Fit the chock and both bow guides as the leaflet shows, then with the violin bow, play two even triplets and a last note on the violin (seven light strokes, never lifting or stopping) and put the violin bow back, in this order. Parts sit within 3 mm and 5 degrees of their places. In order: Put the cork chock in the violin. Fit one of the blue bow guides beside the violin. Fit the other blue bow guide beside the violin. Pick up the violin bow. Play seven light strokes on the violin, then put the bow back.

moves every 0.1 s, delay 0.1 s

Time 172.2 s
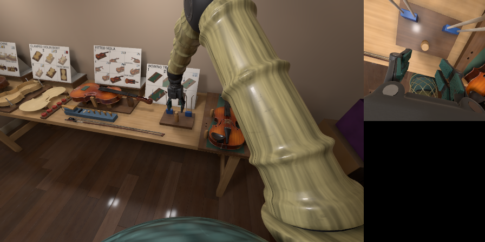C543 R491641435500600500597500477064e515506344 E495543

R500524515
R499525510
R500524506
R500518502
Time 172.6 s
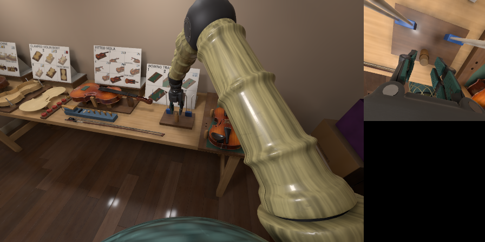C543 R491651441500600499598500478045e515518350 E495543

R500511500
R500504500
hold
hold
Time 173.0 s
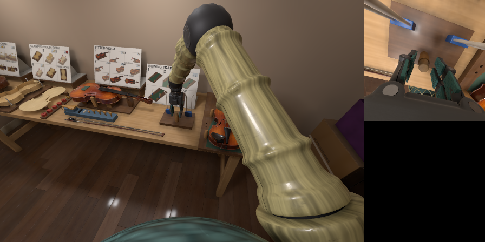C543 R491656442500600500598500478045e515522352 E495543

R500500500500500500460
R500500500500500500460
R500499500500500500460
hold
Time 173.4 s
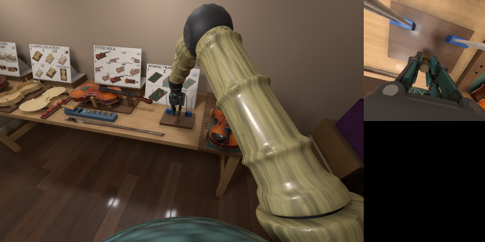C543 R491656442500600500598500478018e515521352 E495543

hold
hold
R500497499
R500492499
R500487500
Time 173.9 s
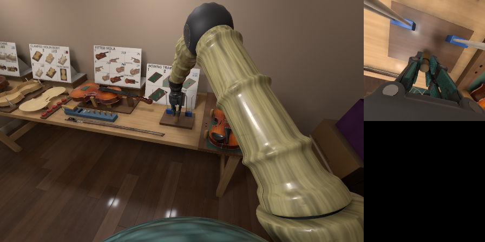C543 R491655442500600500598500478018e515521352 E495543

R500483500
R503484503
R509489509
R510494510
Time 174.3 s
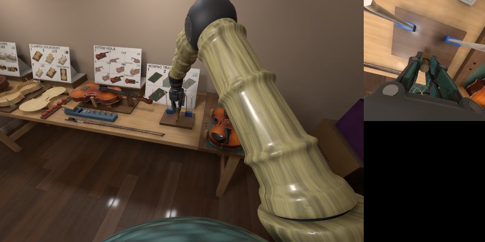C543 R493648443500600500598500478018e516517351 E495543

hold
R501500501
hold
hold
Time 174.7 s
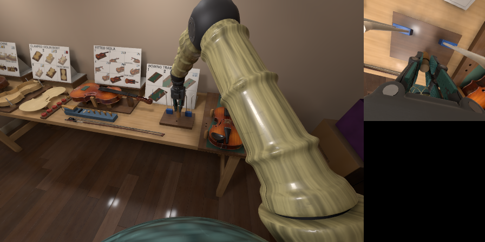C543 R495647445500600500598500478018e518518352 E495543

R508494497
R517486495
R526477492
R533472489
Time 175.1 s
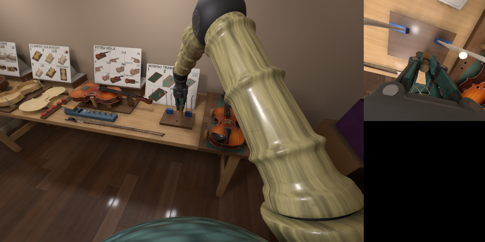C543 R501642443500600500598500478018e522512349 E495543

R537469488500500500500
R539468488
R541469489
R543472491
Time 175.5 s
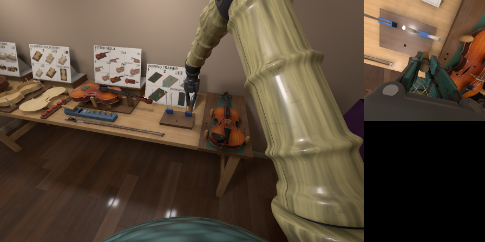C543 R516630438500600501598500478018e530501344 E495543

R547478495
R550483499
R551488502
R551493505
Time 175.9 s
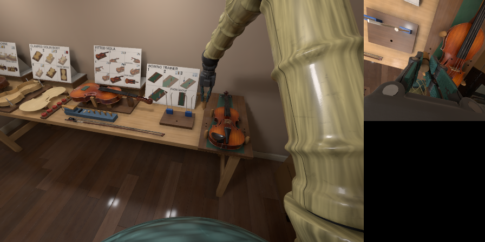C543 R537621436500600500598500478018e543493340 E495543

R551497507
R551499508
R552500509
R552500509
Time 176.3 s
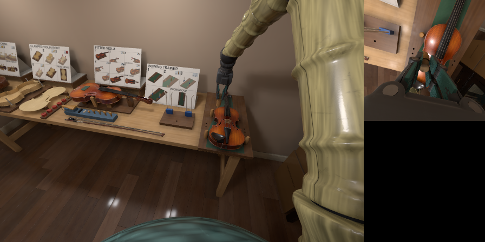C543 R560620439500600500598500478018e557493341 E495543

R552500509
R551500509
R551501509
R550504509
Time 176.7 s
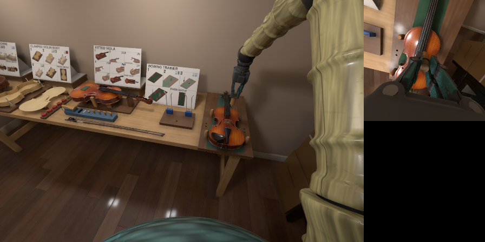C543 R584620443500600499598500478018e570497343 E495543

R546515508
R540527507501500500500
R527538504
R514543502
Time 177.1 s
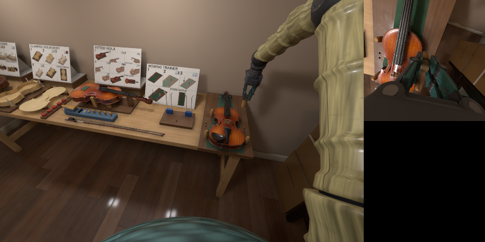C543 R603629446499600500598501478018e583506346 E495543

R504540500
R500532499
R499522499
R499513499
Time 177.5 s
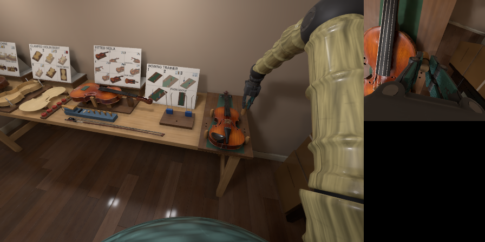C543 R606645447500600500598500478018e586516351 E495543

R498506499
R498501500
hold
hold
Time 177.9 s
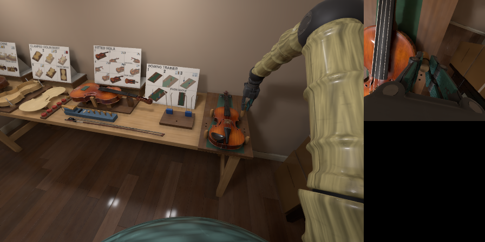C543 R605648447500600500598500478018e586518352 E495543

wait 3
R498499499
hold
R499499500
R500499500
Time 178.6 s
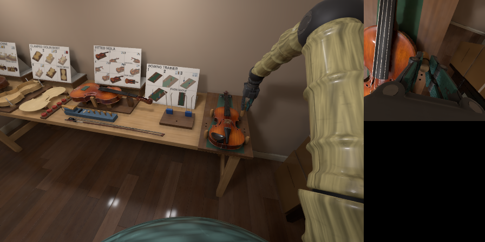C543 R605647447500600500598500478018e585518352 E495543

hold
R499500498
R498501497
R497501496
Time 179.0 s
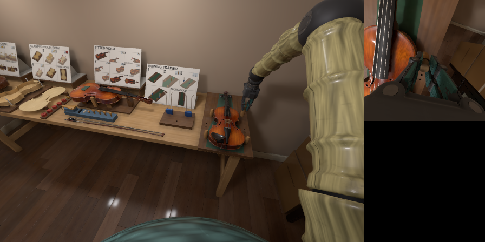C543 R605648446500600500598500478018e585517352 E495543

R497502495
R497502495
R497502495
R497502495
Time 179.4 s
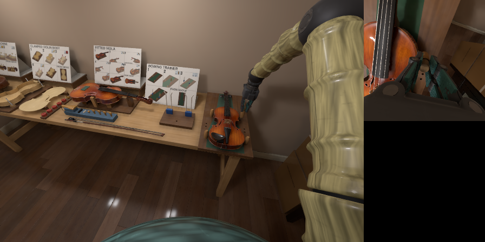C543 R604649445500600500598500478018e585517352 E495543

R497502495
R497502497
R498502498
R499502499
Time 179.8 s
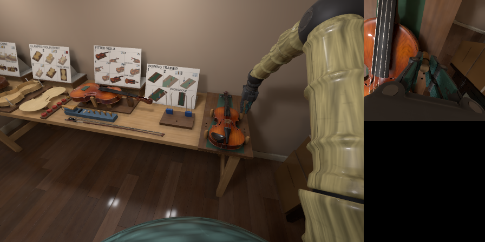C543 R602650443500600500598500478018e584516352 E495543

R500502500
R500502500
R500502499
R499502499
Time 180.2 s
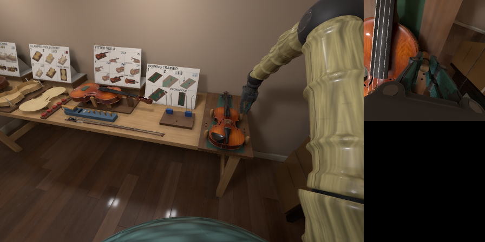C543 R603651443500600500598500478018e584517352 E495543

R499502500
R500503500
R500504500
R500505500
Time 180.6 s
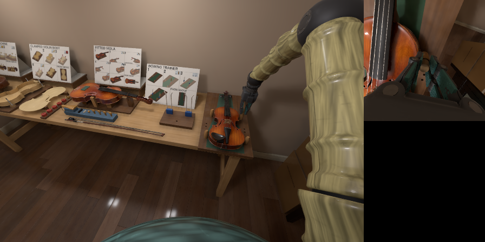C543 R603652443499600500598501478018e585517352 E495543

R500504500
R501504499
R501505499
R501505499
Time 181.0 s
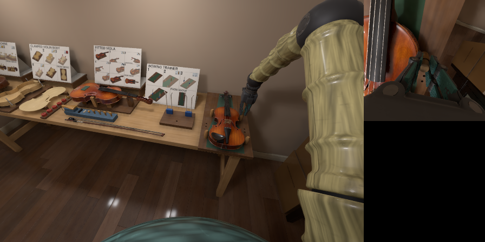C543 R603654443499600500598501478018e586519353 E495543

R501505499
hold
hold
R500500500500500500500
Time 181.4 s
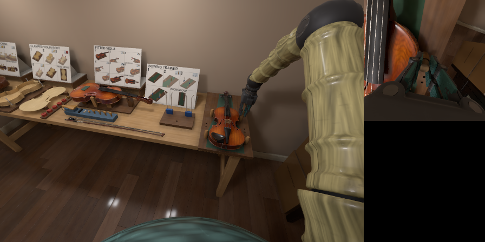C543 R603656443499600501598501478018e586520353 E495543

hold
hold
hold
R499499500500500500500
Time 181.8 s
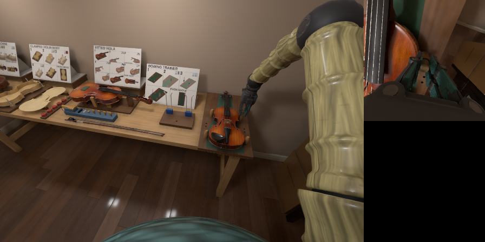C543 R603656443498600501598502478018e586520353 E495543

hold
hold
hold
R499499500500500500516
hold
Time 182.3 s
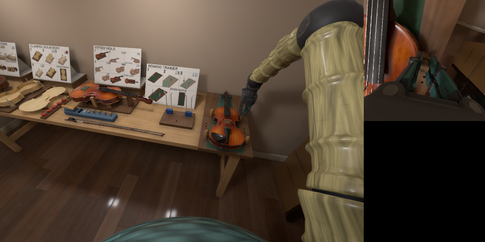C543 R602656443498600500598502478018e586520353 E495543

R500500500
hold
hold
R499493499500500499500
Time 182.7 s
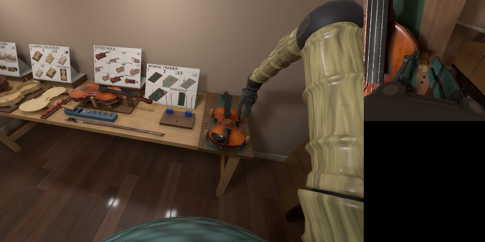C543 R603656443498600500598502478034e586520353 E495543

R499484499500500498500
R498471500
R496460500500501499500
R489458501499506500500
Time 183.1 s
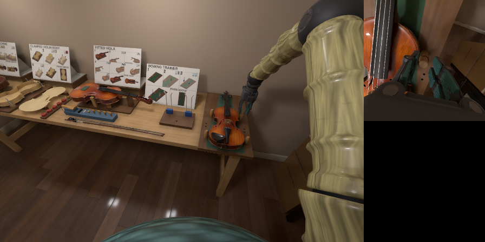C543 R602649443500600501598500478034e584515351 E495543

R477463503499512500500
R467474504499516500500
R463486505500517500500
R463492504500518500500
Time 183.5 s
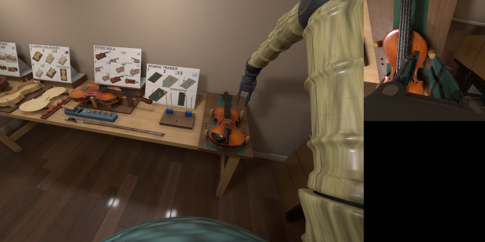C543 R593633444500600500593500463034e575506348 E495543

R464494504499519500500
R463494504499518500500
R462494505500518500500
R463493505500519500500
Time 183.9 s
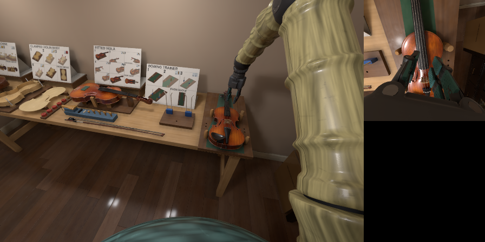C543 R577630446500600500579500439034e560504349 E495543

R464493504500518500500
R464493504500518500500
R463493505500518500500
R462493505500518500500
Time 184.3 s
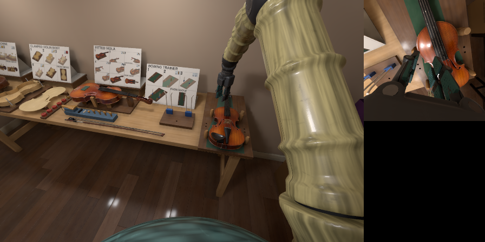C543 R561628448500600500558500419034e545504349 E495543

R463494504500519500500
R464494504499519500500
R464493505500518500500
R463493505500518500500
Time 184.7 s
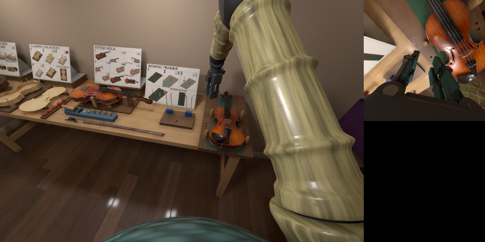C543 R545625451500600500533500406034e531506348 E495543

R463494504500518500500
R463494504500518500500
R464494504500518500500e482505497
R466494504500517500500e493502499
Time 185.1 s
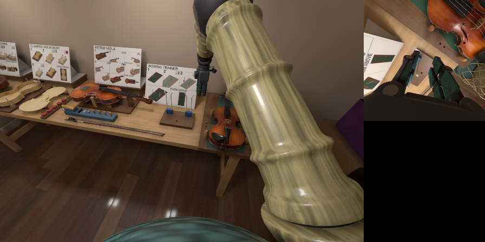C543 R528622453500600500505500400034e518509346 E495543

R471494504500515500500e498501500
R477496503500511500500e499501501
R483497502500508500500e499501501
R490498501500505500500e500501500
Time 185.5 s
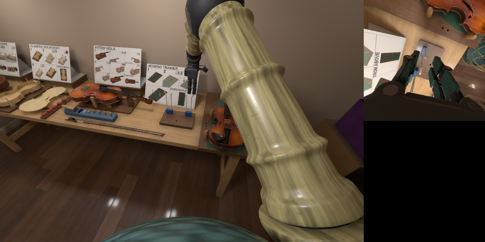C543 R515620455500600500483500402034e516510346 E495543

Re501500500
hold
R500499500500500501500
hold
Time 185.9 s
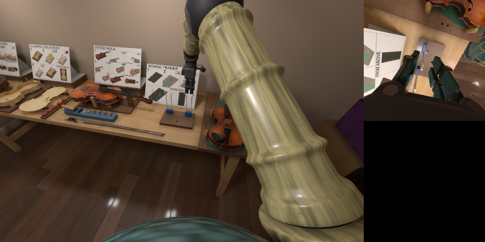C543 R513619455500600500478500402034e515510346 E495543

R499505499
R499512499
R499521499
R498528499
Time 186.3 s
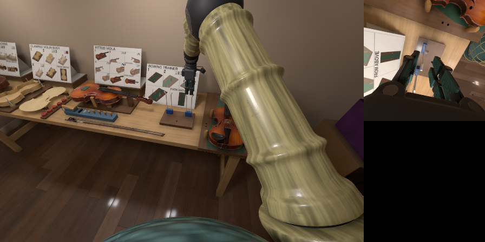C543 R512622455500600500478500402034e516511347 E495543

R498533499
R499532499
R500530499
R500526500
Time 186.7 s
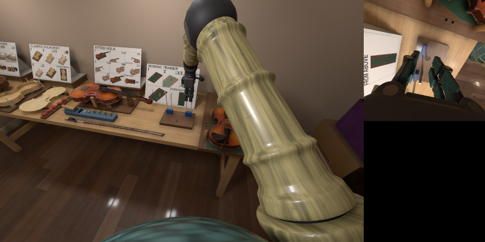C543 R512637454500600500478500402034e515519351 E495543

R500521499
R500514500
R500508500
hold
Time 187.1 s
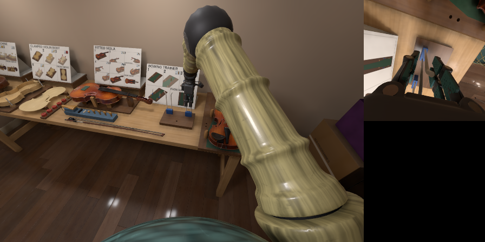C543 R512645454500600500478500402034e515523353 E495543

hold
R500499499500500500466
hold
hold
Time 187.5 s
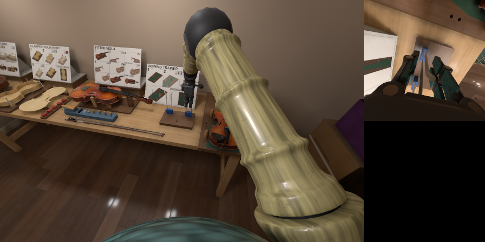C543 R512646454500600500478500402032e515523353 E495543

hold
hold
R499495500
R499488500
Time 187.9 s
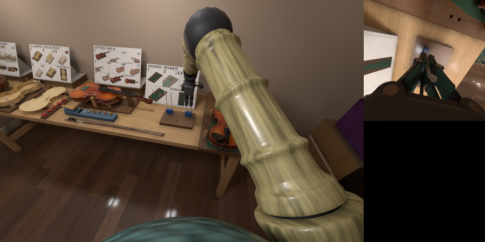C543 R512646454500600500478500402005e515523353 E495543

R501477499
R504467498500498500500
R515462494500494500500
R529464488500488500500
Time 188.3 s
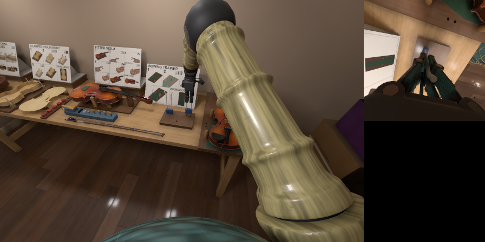C543 R513636454500600500479500402005e515517350 E495543

R538467485499484500500
R542469484499483500500
R543472484499482500500
R543475483500481500500
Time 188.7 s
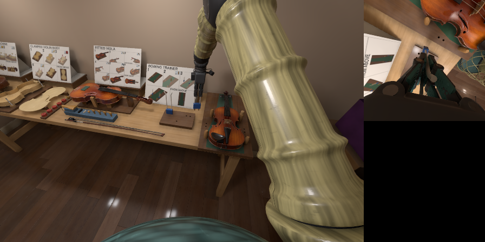C543 R528622448500600500501500400005e526503345 E495543

R544479484500481500500
R544483485500481500500
R542488486499481500500
R541493486499481499500
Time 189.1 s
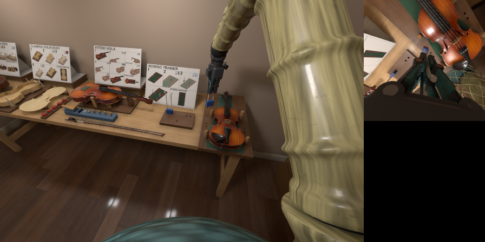C543 R547612441499600501530501404005e542491339 E495543

R540497486500481499500
R540499487500482500500
R540499487500482500500
R540500488500481500500
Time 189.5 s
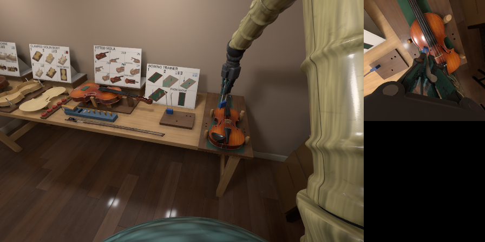C543 R565610435500600500556500417005e558486335 E495543

R539499487500481500500
R539499487500482500500
R540499487500482500500
R540501487500481500500e541500488
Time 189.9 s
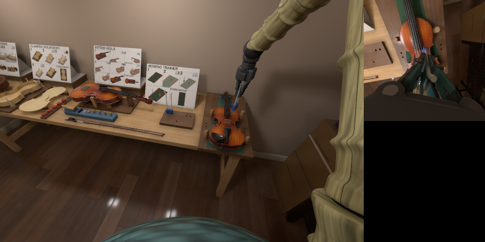C543 R583610429500600500577500436005e575484331 E495543

R537508488500481500500e540505491
R534518490500482500500e535510496
R525531492500484499500e527515504
R513543495500487499500
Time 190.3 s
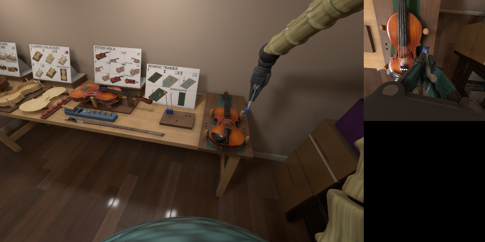C543 R600614424499600500592501461005e592486327 E495543

R505544498500491500500
R501537499500494500500
R499526499501496500500
R498517499501497500500
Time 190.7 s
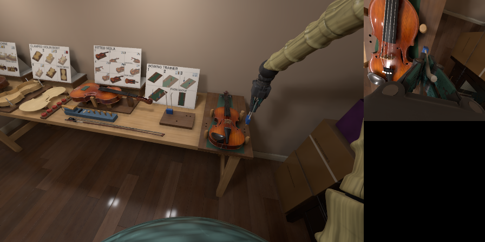C543 R604632422500600499597500475005e598496332 E495543

R499508499
hold
hold
hold
